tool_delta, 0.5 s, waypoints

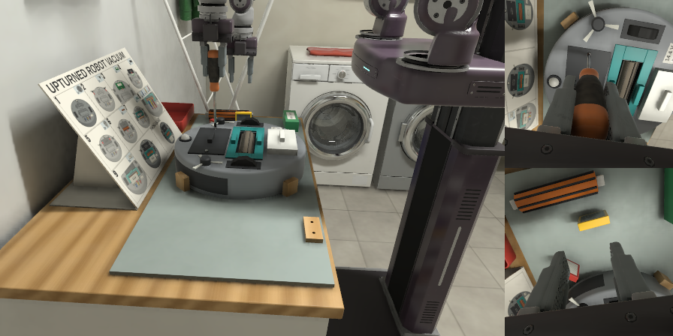R -29 265 1130, 0 100 0, 100 0 -5, 46. L -91 198 915, 0 100 0, 100 0 -8, 30. Base. Camera 436, 1 46 89, 100 -3 0

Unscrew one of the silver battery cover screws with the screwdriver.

R500500500 L501501493500500586490 B500500500
